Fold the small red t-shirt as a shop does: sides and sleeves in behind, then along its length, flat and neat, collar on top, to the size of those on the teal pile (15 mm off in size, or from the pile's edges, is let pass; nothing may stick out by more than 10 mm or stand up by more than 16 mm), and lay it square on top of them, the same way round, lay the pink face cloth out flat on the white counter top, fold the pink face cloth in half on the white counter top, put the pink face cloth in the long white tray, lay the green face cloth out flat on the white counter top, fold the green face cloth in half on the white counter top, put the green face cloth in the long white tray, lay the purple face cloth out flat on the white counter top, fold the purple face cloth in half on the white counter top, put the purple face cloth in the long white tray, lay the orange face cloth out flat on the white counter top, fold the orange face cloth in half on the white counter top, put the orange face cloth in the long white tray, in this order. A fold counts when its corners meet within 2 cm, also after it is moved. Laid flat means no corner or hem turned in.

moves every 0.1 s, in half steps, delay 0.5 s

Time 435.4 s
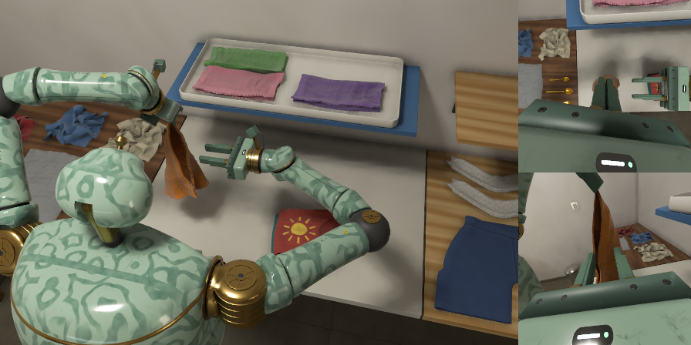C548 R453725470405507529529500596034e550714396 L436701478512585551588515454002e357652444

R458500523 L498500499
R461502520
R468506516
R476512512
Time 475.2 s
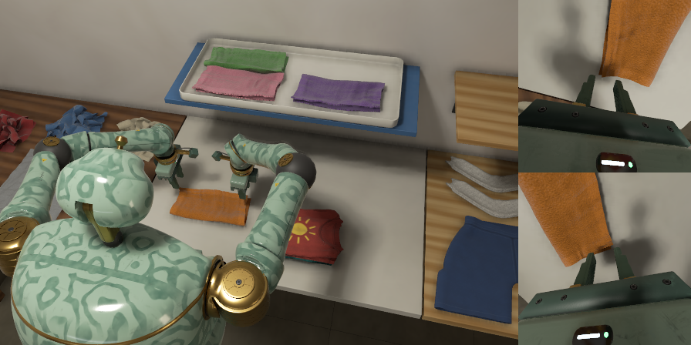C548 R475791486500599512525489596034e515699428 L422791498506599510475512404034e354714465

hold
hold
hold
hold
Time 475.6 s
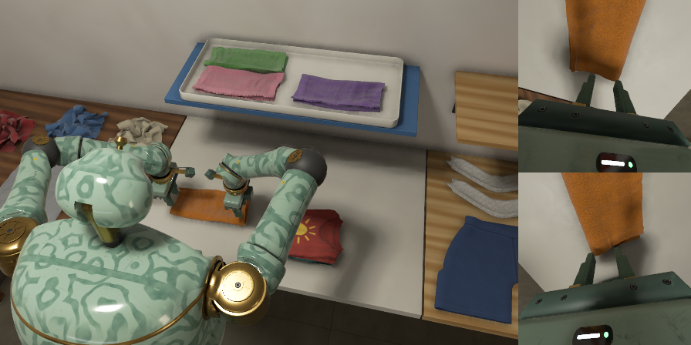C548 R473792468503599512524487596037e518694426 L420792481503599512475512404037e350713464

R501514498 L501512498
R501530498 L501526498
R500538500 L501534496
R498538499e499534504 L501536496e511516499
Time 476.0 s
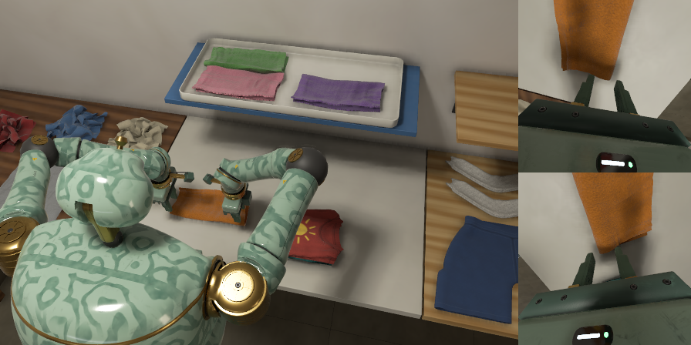C548 R473792468503599512524488596037e518694426 L419792480503599511475512404037e350713464

R499536498e504540501 L501534496
R501532498e504534499 L499530498
R500524500 L499524498
R500516500 L500516500502500501500
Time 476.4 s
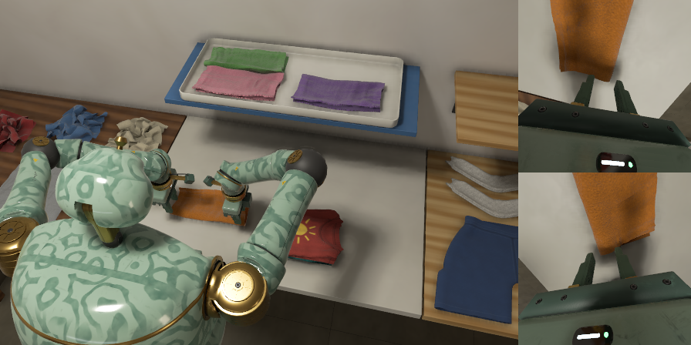C548 R473796467503599511524488596037e517697427 L419795480503599511475512404037e351716464

R499510498 L501510498
hold
hold
hold
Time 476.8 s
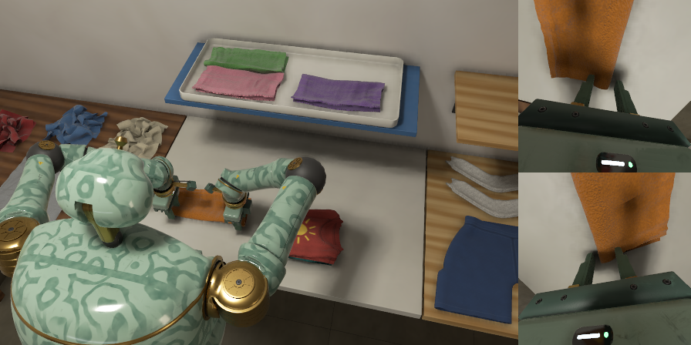C548 R473803467503599511524488596037e518704427 L419802479503599511475512404037e352719463

L500502500
L500504500
hold
L501504498
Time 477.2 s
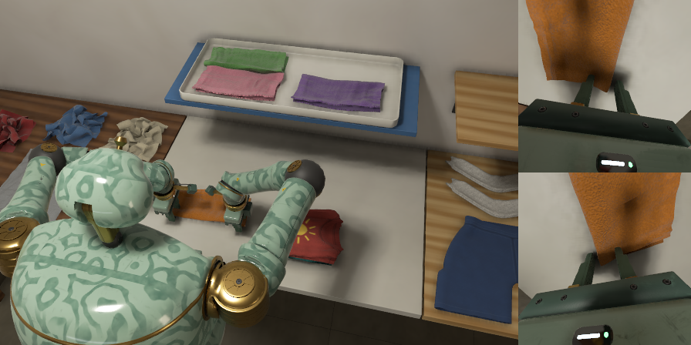C548 R473805467503599512524488596037e518705427 L420804479503599512475513404037e352720463

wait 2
R500504500502500501497 L500504500500500500497
R501504502 L501504502502500499492
R501502504502500499494 L501504504504500499500
R502502507505500497488 L501504504504500499490
R503502505 L500504506504500499490
R501502504504500499490 L501504504502500499497
R503502505504500499490 L500504506504500499500
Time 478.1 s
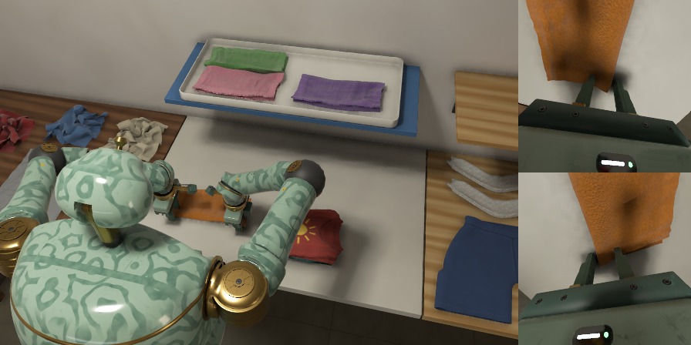C548 R473805468503599513524487596034e518705427 L420804480503599513475514404029e352720463

R503504505504500499495 L500502506504500499491
R502502507504502499500 L500502506504500499492
R502504507504500499494 L500504506504500499500
R502504507505500497500 L498506506504500499497
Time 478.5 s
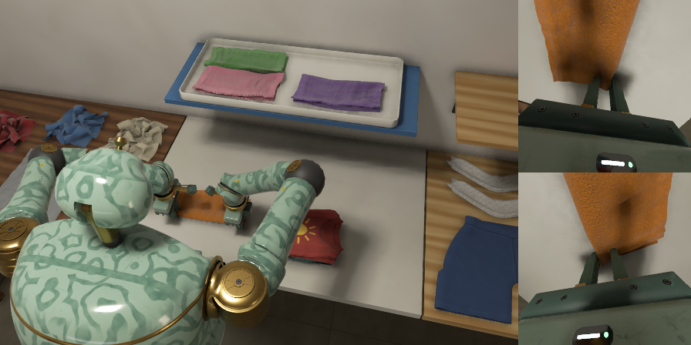C548 R473804469504599516524483596015e517705427 L420804480504599516475517405018e352720463

R503506505 L498506506
R503506505502500499500 L499508504502500501500
hold
L497508503
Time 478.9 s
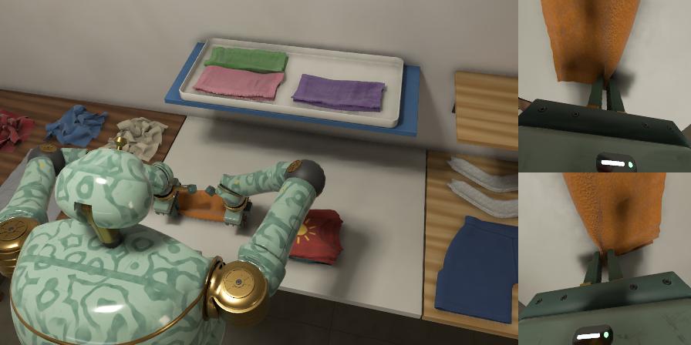C548 R473804470505598520524480595008e518704427 L421804481506598520475521405009e352720463

L497508503500498500490
hold
hold
hold
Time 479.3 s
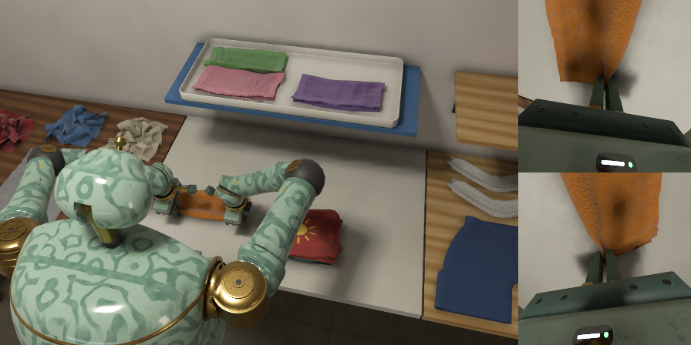C548 R473804470506597522524477594008e517704427 L421804482506597522475523406006e352720463

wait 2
R502474507496500501500 L500476508495500503500
R505444512491500503500 L504442516491500503500
R506426514489500503500 L507420519489500503500
R505420510491500502500 L508418515491500502500
R505420506 L505420510
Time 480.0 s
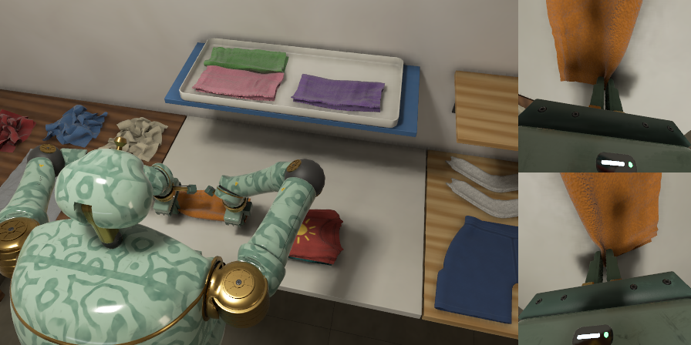C548 R473804470506597522524477594008e517704427 L421803482506597522476523406005e352720463

R503422503498500501490 L506420508498500501500
R506422502498500501500 L505422504498500501500
R506420502 L508422502498500501500
R504422501498500499500 L506422502498500501500
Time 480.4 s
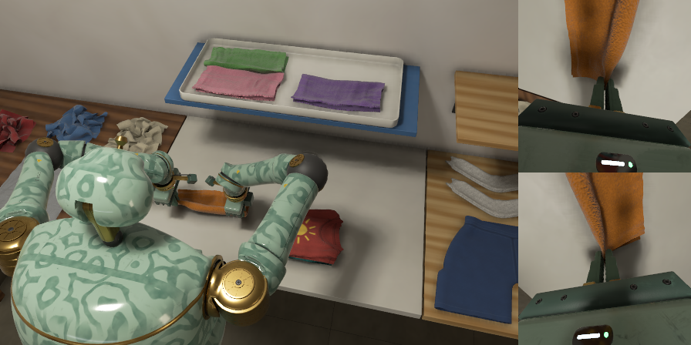C548 R474793473504599516524483596006e519696426 L422792485504599516476517405005e352712464

R504422499 L506422502
R504422499498500501500 L506422502
R506422500 L506420502
R506422500 L506420500
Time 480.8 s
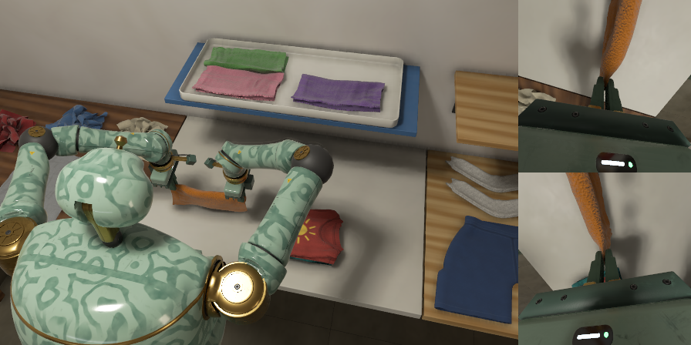C548 R476776474503599515524485596005e522686422 L423775487504599515476515404005e352702465

R506422500 L506422500
R505422497501500498500 L507422498501502498500
R505420497502500499500 L507422498502502499500
R507420498504500499500 L505422497504500499500
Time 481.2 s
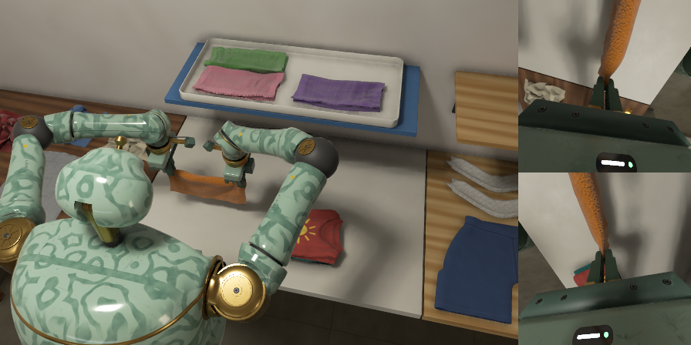C548 R477760474503599514524486596005e523677418 L424759488503599514476515404005e352693464

R507422498505500497500 L507420498504500499500
R507422498505500497500 L507420498504500499500
R507422498507500498500 L507422498506500500500
R508422500507500498500e492460471 L506424500507500498500
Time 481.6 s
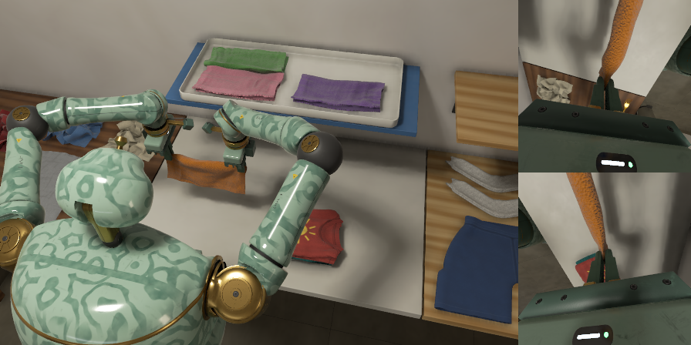C548 R478744475503599514524485596005e523669413 L426743488504599515475515404005e353683462

R508422500509500498500 L508422500509500498500
R508422502509502497500 L508422502509500497500
R508422502509502497500 L510422503509500497500
R510420507511500497500 L510420509511500497500
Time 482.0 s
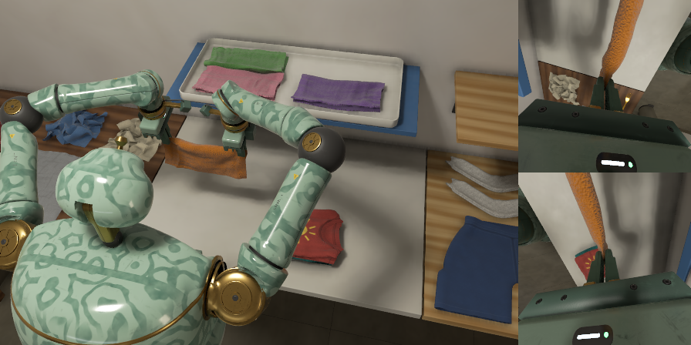C548 R479727475505598518524481595005e523662408 L427726488505598518475519405005e355674459

R512418514516500496500 L512418514516500496500e515462477
R515418521518500495500 L515418519518500495500e517464478
R513422525520500496500 L513422525520500496500
R514432531521500494500 L514432531521500494500
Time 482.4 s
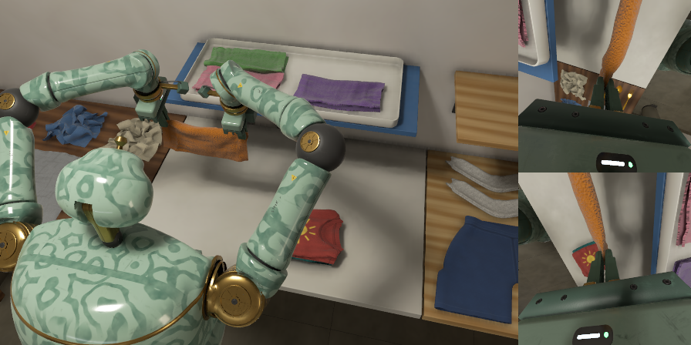C548 R481711475506597524524475594005e521654403 L429710488506597524476525406005e357666455

R514442536521500494500 L514444536521498494500
R518452545521500494500 L516454544521498494500
R519460554521500494500 L519460556523500494500
R522470567523500494500 L522470567523500494500
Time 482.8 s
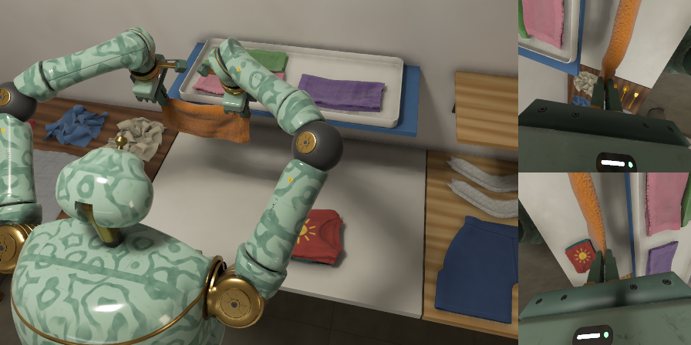C548 R484694479509594534523465591005e518650399 L432693492509594534476535409005e361659451

R521476571520500496500 L521476571520500496500
R515486548514500496500 L515488548514500496500
R505494518507500498500 L505496518
hold
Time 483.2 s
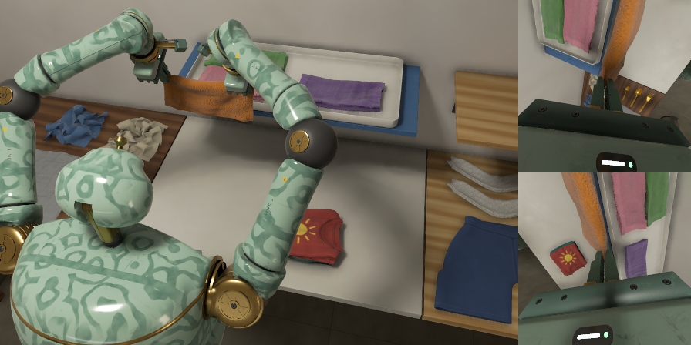C548 R487682487512587547522452585005e515648400 L435682500512588547478548415005e365658450

L497496495502500501500
hold
hold
R500500500 L500500500
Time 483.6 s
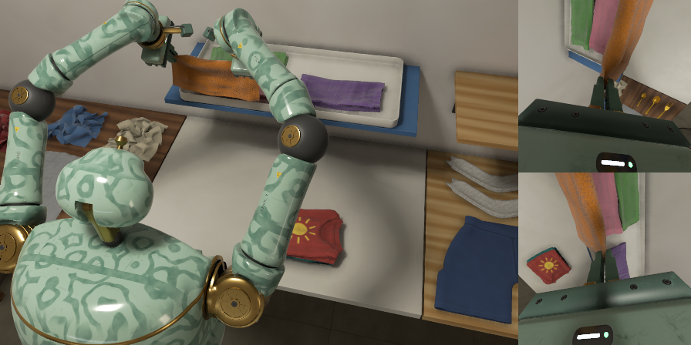C548 R491679499515582556520442579005e513650404 L439678512515582556480558421005e370661452

R500500500
hold
hold
hold
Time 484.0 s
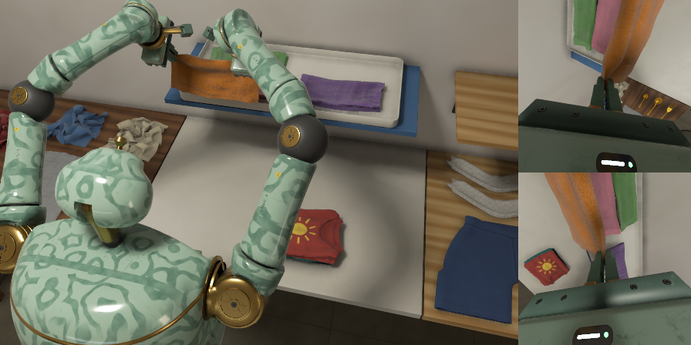C548 R491678499515581557520442579005e513650403 L438677512514581557480558421005e370661452

hold
hold
hold
hold
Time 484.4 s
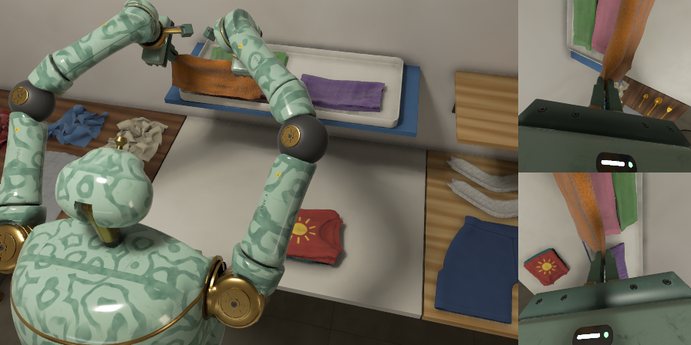C548 R491679499515581557520442579005e513650404 L438678512514581557480558421005e370661452

hold
hold
hold
B502496500
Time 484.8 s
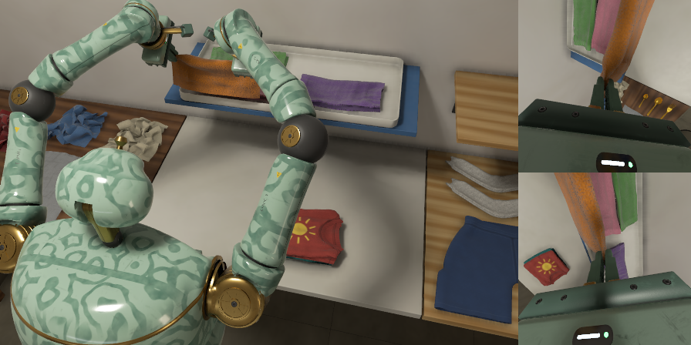C548 R491679499515581556520442579005e513650404 L438678512514581557480558421005e370661452

B505489500
R504500499502500501500 B508482500
B511475500
B515468500
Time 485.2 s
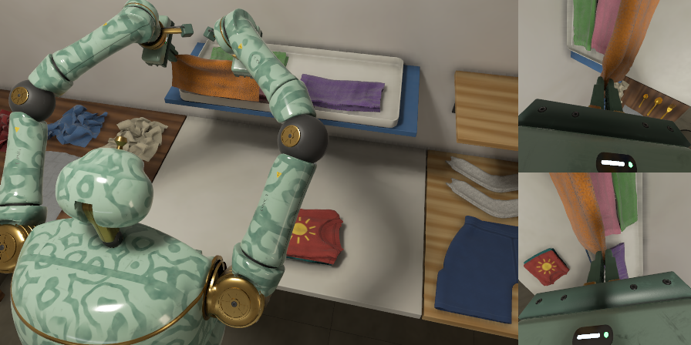C548 R491679499515581556520442579005e513650404 L438678512514581557480558421005e370661452

B517462500
B519458500
B521454500
R501498498 B523450500
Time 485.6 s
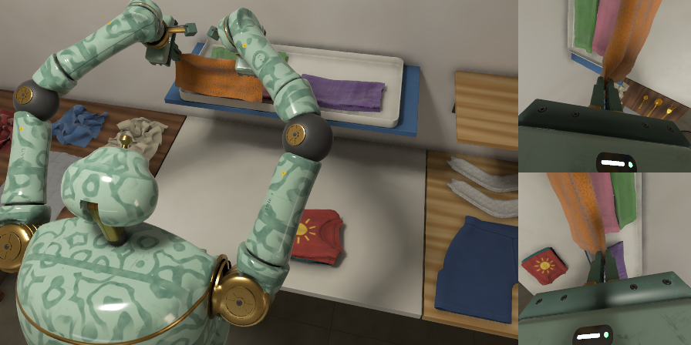C548 R496679500515581557520441578005e521650405 L444678513515581557480558421005e377661453

B524448500
B524447501
B524447501
B524447500
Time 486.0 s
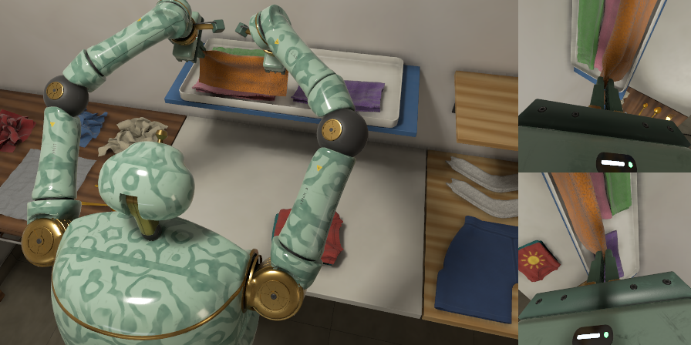C548 R514679503515581557520441578005e540650408 L461678516515581557480558421005e396661456

B523450500
B521453500
B519457500
B517462500
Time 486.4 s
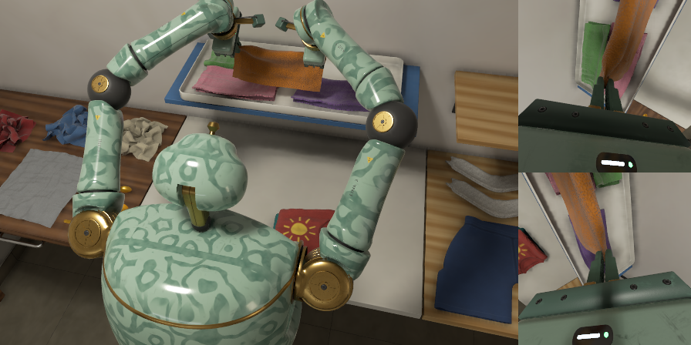C548 R538679507514581557520441578005e563650412 L485678520514581557480558421005e420661460

B515468500
B512474500
B509481500
B505488500
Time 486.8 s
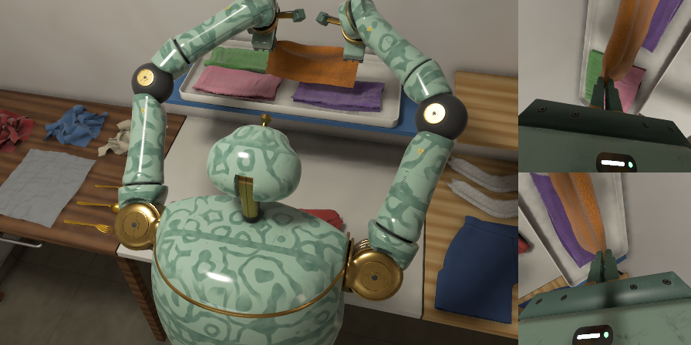C548 R560679511514581557520441578005e585650416 L507678524514581557480558421005e441661464

hold
hold
hold
hold
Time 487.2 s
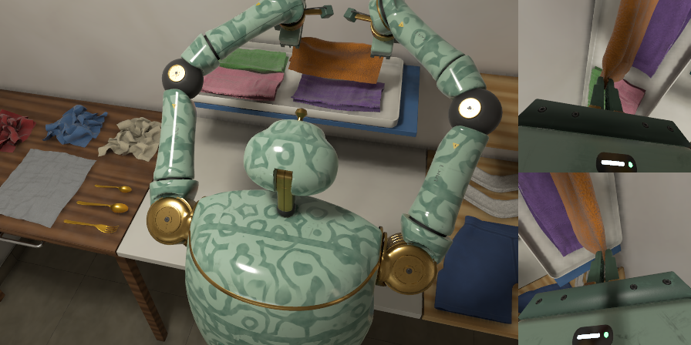C548 R574679514514581557520441578005e597650418 L521678527514581557480558421005e453661466

hold
hold
hold
hold
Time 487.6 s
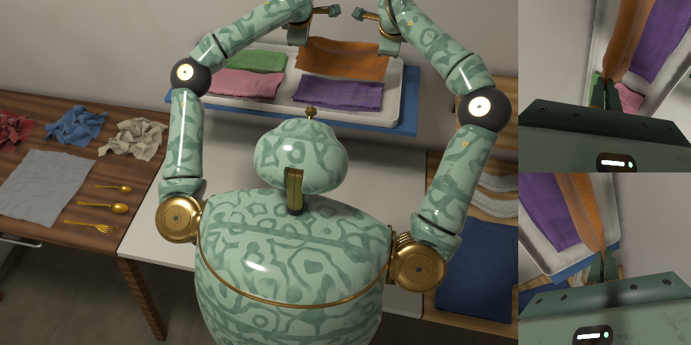C548 R576679514514581557520441578005e599650418 L523677527514581557480558421005e455661466

hold
hold
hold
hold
